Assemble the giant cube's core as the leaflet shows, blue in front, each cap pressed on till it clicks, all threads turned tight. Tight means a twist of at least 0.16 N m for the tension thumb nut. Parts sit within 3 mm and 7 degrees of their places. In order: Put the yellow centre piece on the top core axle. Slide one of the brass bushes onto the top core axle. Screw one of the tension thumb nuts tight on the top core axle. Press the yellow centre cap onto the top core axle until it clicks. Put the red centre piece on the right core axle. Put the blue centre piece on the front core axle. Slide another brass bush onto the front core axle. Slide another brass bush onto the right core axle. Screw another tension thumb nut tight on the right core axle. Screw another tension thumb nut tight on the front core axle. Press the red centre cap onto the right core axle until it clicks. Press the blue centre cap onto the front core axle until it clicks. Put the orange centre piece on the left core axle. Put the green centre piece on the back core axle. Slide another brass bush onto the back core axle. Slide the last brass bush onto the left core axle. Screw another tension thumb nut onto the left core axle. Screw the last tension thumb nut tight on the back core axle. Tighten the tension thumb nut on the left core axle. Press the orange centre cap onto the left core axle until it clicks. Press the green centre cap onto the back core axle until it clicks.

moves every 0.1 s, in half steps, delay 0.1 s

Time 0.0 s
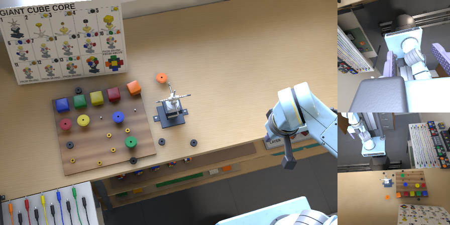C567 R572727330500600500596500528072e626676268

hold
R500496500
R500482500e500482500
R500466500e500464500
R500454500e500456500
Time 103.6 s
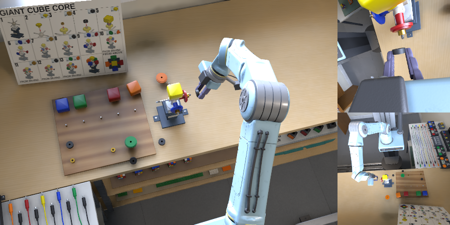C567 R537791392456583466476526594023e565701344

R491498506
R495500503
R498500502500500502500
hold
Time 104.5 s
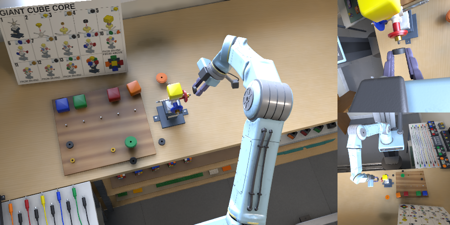C567 R536791393451580465475526593023e566703345

R495526495
R493518496
R491510496
R490504498
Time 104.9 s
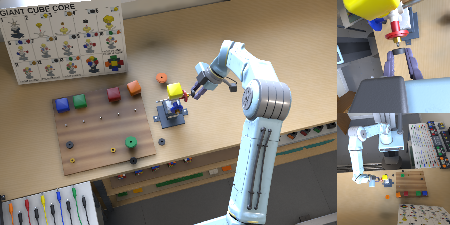C567 R535796392451580465475526593023e566705346

R488500498
R487498495
hold
R496500499
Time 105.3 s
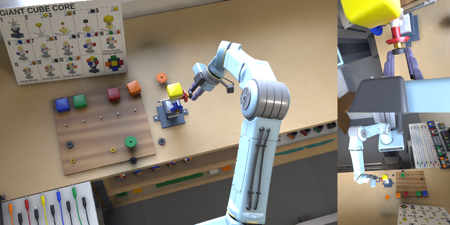C567 R533796391451580465475526593023e565704346

hold
hold
R496498499485500495500
R496496499467500491500
R496496499461500490500
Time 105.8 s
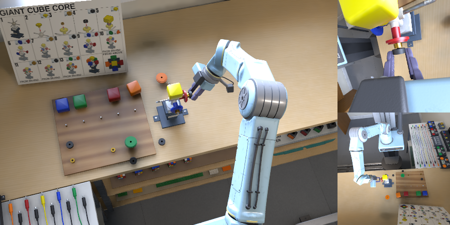C567 R533796391454578458476534591023e564706347

R494496499465500491510
R491496496478502496505
R487498495494502499500
R489496504510500502500
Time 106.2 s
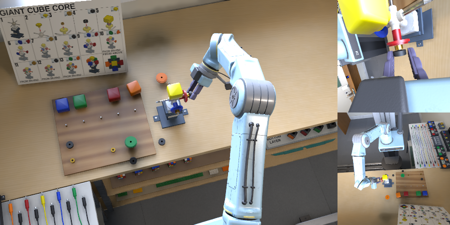C567 R532795391457570443478553582028e561714352

R494490511522500504500
R498482510527500507500
R499480506527500507500e506452473
R503494495527500507500
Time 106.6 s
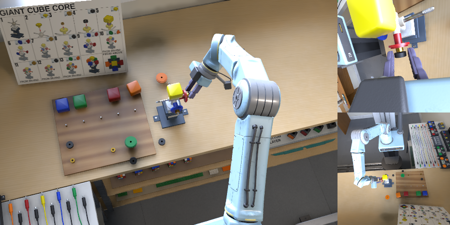C567 R530793392454576454476539589028e562709349

R505514483524500505500
R507534483514500503500
R505546485
R504544491
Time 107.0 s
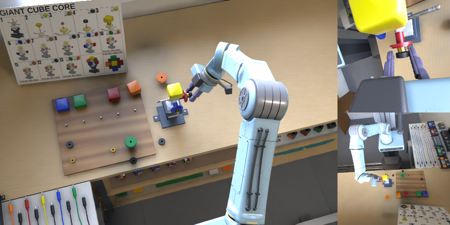C567 R531797389452580465475526593030e564702345

R500532498
R498510508
R497486514
R497466516
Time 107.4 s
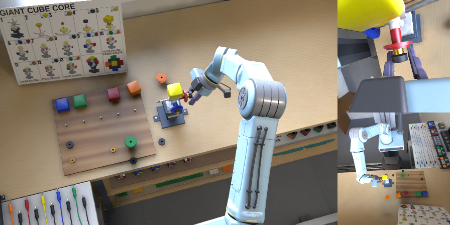C567 R531801389452580464475526593028e564706347

R494452519
R497458514
R499468506
R503490496
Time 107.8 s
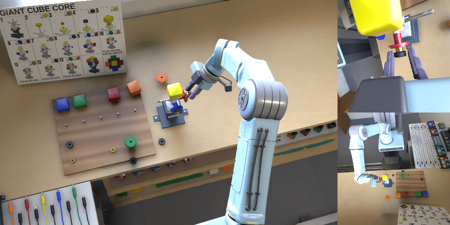C567 R531793392452580465475526593028e564703345

R505514485
R505534485
R503544486
R502544490
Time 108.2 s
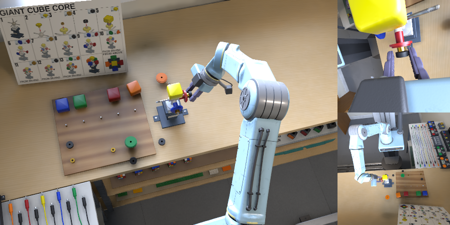C567 R531797389452580465475526593029e564702345

R500532498
R499510506
R495486513
R495466515
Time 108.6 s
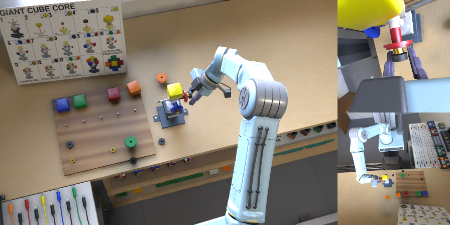C567 R531801390452580465475526593028e565706347

R495452517e488482489
R495456513
R496468507
R501488496
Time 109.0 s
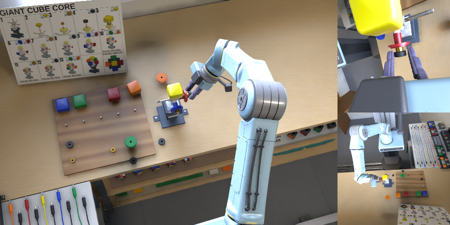C567 R531793391452580464475526593028e563703345

R505512487
R505534485
R505546485
R504544491
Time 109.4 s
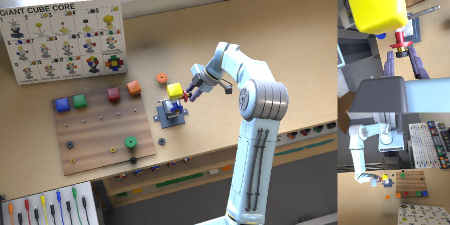C567 R531797389452580465475526593030e564703345

R500532498
R499510506
R495486513
R495466515
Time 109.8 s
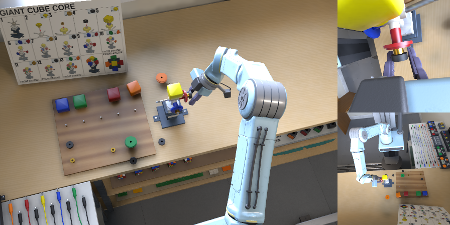C567 R531801390452580465475526593028e564706347

R495454517
R497454516
R498466510
R499482504
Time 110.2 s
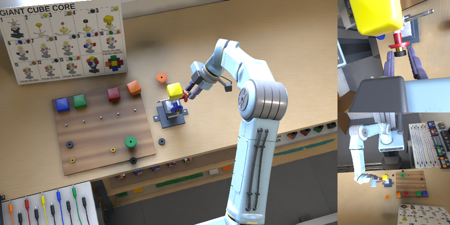C567 R531793392452580464475526593028e564703345

hold
hold
R500500500
R500500498
R502508492
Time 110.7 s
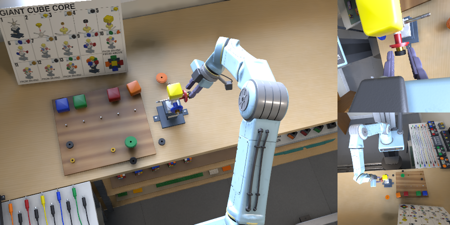C567 R531791392452580465475526593028e564702345

R505520487
R505536485
R505546485
R502542490
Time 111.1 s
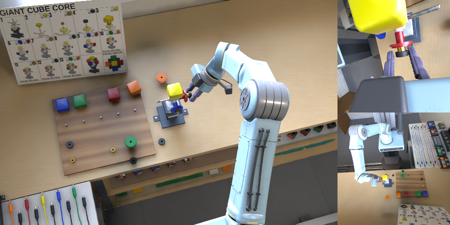C567 R531797389452580465475526593030e564703345

R500530498e493518513
R499510506
R495486515
R495466515
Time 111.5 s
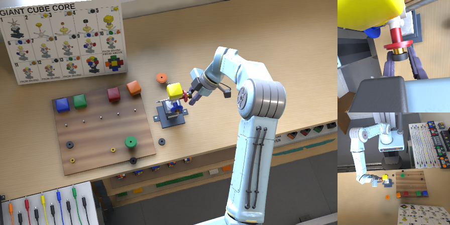C567 R531801390452580464475526593028e564706347

R495454517
R495454515
R498468508
R501492494
